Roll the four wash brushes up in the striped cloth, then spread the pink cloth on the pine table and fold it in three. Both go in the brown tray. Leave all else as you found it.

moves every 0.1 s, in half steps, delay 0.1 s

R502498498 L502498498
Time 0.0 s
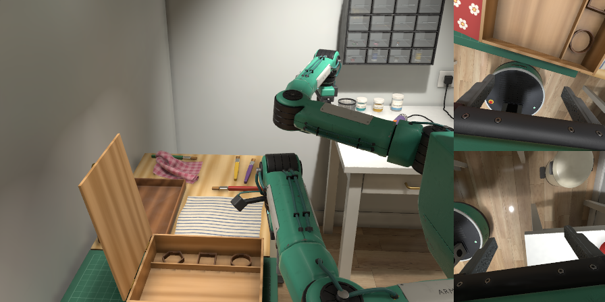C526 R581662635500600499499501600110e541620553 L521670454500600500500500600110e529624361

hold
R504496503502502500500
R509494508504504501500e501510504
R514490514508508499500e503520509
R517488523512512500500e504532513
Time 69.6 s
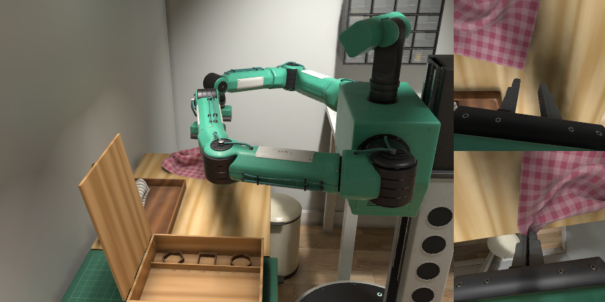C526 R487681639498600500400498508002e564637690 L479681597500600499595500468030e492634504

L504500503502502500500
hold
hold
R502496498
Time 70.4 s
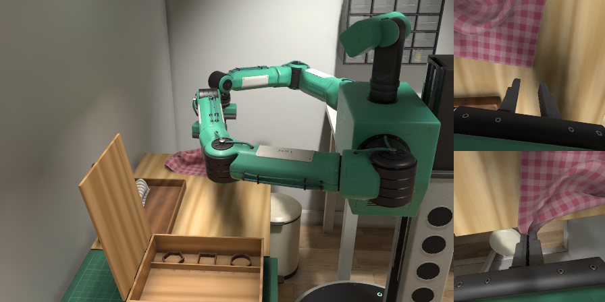C526 R488681640499600500400499508002e566636690 L479682598500600500595500467030e492636506

L508564526500496502500
L507568519e512532524
L503558509502498500500e508528513
L502540502e505520507
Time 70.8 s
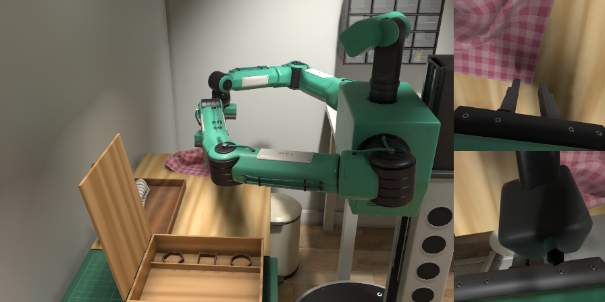C526 R488681640499600500400499508002e566636690 L481695603499600500595500469030e495642510

L502520498
hold
hold
hold
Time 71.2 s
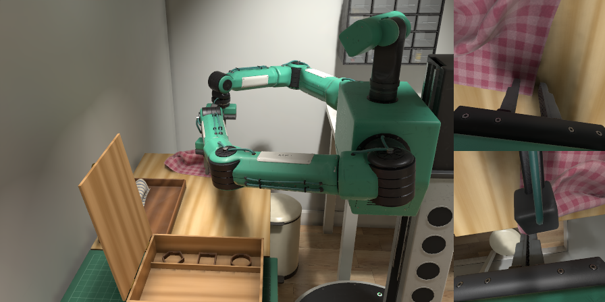C526 R488681640499600500400499508002e566636690 L481700603499600500595501470030e495643510

hold
L500500498
L500502498
L502504498
hold
L502502498
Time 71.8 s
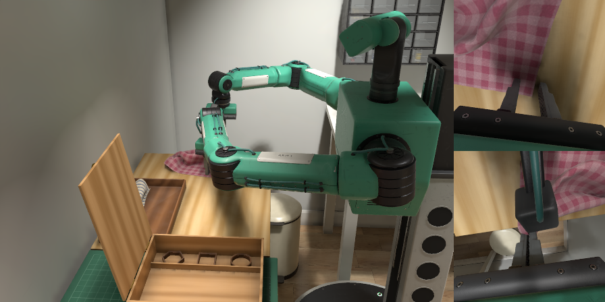C526 R488681640499600500400499508002e566636690 L480700604499600500595501470030e495644510

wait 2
L500502498500500500492
L498502500
L494502501500500500486
L494502501
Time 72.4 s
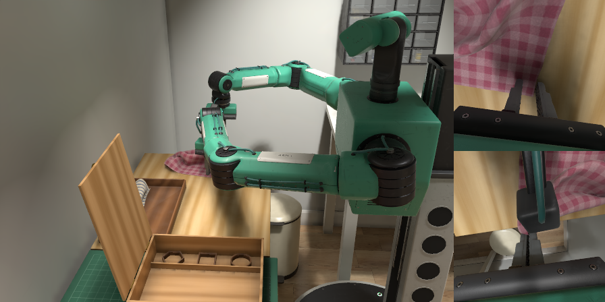C526 R488681640499600500400499508002e566636690 L480700604499600500595501470015e495644511

L492502501500500500492
L492502499500500500492
L492502499500500500495
L492502501
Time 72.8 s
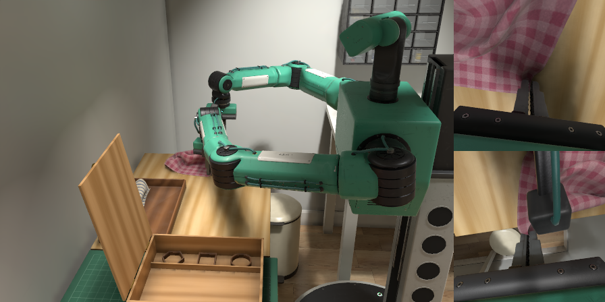C526 R488681640499600500400499508002e566636690 L478700604499600500595501469001e495643512

L492504501
L496502499
hold
hold
R511486496501502496500 L511484492501498496500
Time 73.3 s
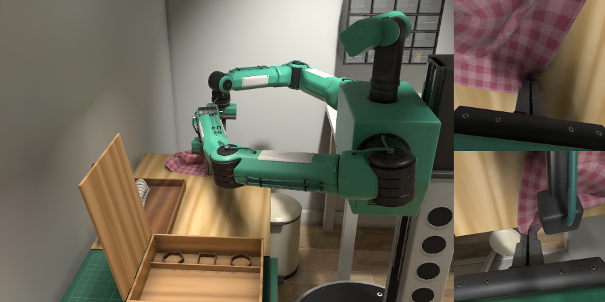C526 R488681640499600500400499508002e566636690 L477700605499600500595501469001e496643512

R524472492499504492500 L525464484499498492500
R535454485500504490500 L538440476498498488500
R543444483500504488500 L547426471498496488500
R550436482500504488500 L552418468498496488500
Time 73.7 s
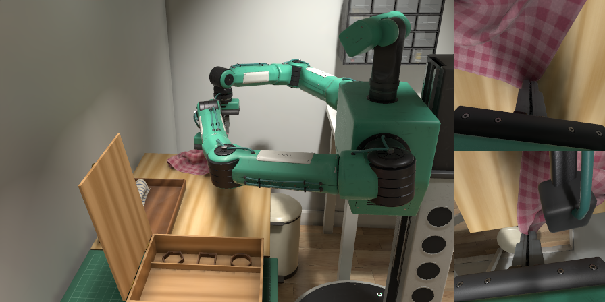C526 R494673638505600500401505511002e566634690 L484690601506600500596494471001e493640508

R553434482500504488500 L554414466498498489500e489470478
R558432481500504488500 L556414466498498488500e490458476
R560434479498504488500e508472501 L558412467498498488500e490442476
R562438478498504488500e510462504 L560416465498496488500e496444475
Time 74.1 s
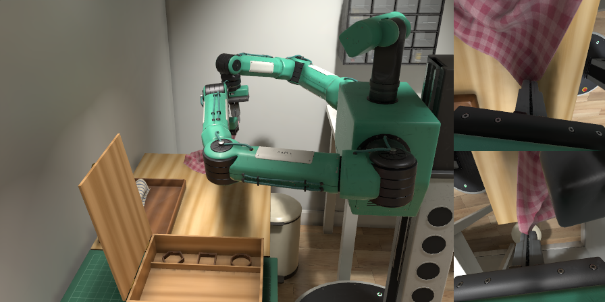C526 R505659634513599499402513514002e567630691 L495672594513599499595487473001e491632502

R565440476500504488500e514458502 L563418461498496488500e494438475
R567446476500504488500e514464502 L565424460498498488500e497442469
R569446477500506488500e514472502 L567424458498498488500e498452473
R573452475498506488500e520474503 L574428457498496488500
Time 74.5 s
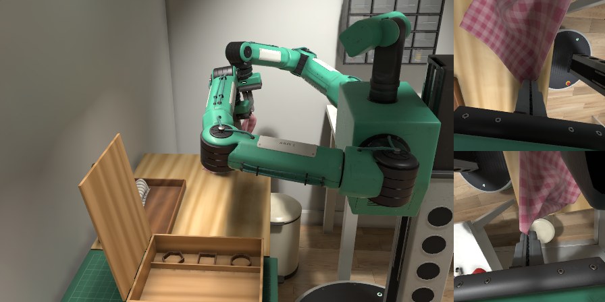C526 R519648630521598499404521517002e571622692 L507657586521598498594479475001e490620495

R575456474498504488500e522468503 L574434455498496488500e500460472
R577460474500504486500e524466502 L576436455498498488500e503448470
R577464474500504486500e526470502 L578440454498498488500e502456472
R571470475498504488500e524476502 L574448455498496488500e502476478
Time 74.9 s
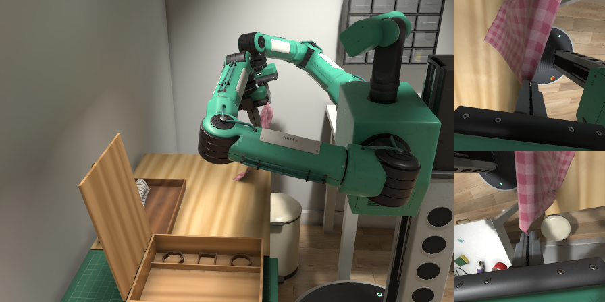C526 R534640625529596498406529520002e577616692 L523644577529596497593472477001e490611489

R560482477498504489500e520484503 L563462461498496488500e501490482
R537522486499504492500e515504505 L538510476497498491500
R515566494 L516560488
R502596500 L503596496
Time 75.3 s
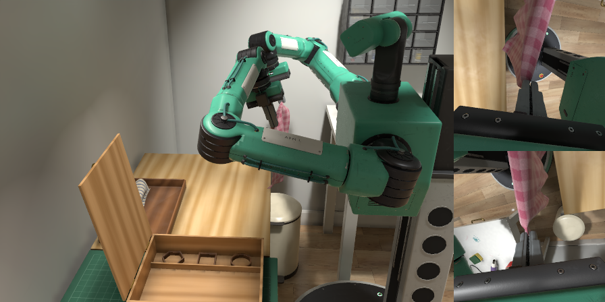C526 R542644622534594496408534522002e580616693 L531645572534594497592467479001e489613486

R500606502 L501606496
R502608500 L501608494
R502608498 L501610494e495558495
R502608500e508524503 L501610496e499558496
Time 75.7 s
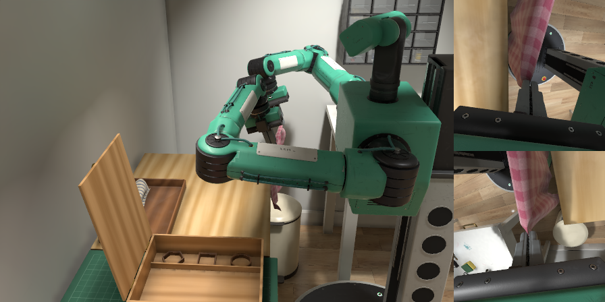C526 R542666622535594496409535521002e583623695 L531667572534594497592466479001e487625484

R498608502e506510503 L496610497e498574498
R481604505e486522498 L480604499e502578500
R460594508 L461596504e503566496
R433568516501500504500 L431568511499500504500e502532498
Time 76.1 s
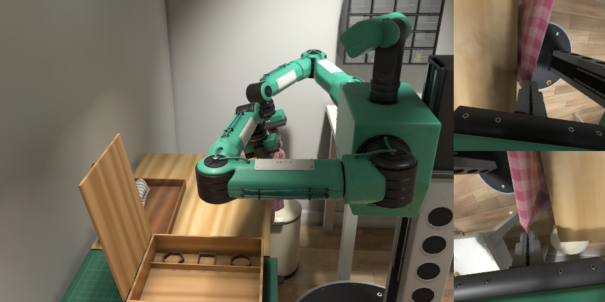C526 R538687622535594495409535521002e580628694 L527688573534594497592466479001e487639484

R411542522503500509500 L410544516499500508500e501510504
R399522524504500513500 L396520518500500512500e501496508
R395514524503498517500 L394514517500500514500e501492516
R393508525503498517500e452508484 L392510519501500516500e501484518
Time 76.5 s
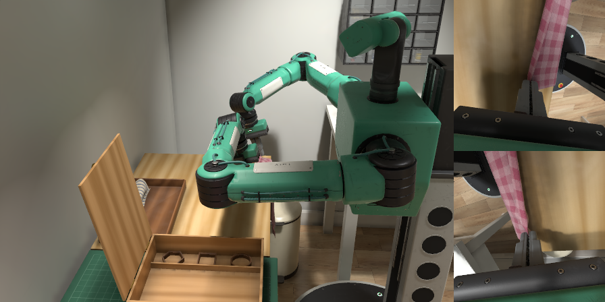C526 R519694627528596496407528522002e570628692 L508694578528596498594472479001e488640485

R393508525503500517500e454512485 L392510519501500516500
R395510526503500517500e454506483 L390508519501500516500
R393510525503500517500e453498480 L390506519499500518500
R393510525503500517500 L392508517499500518500
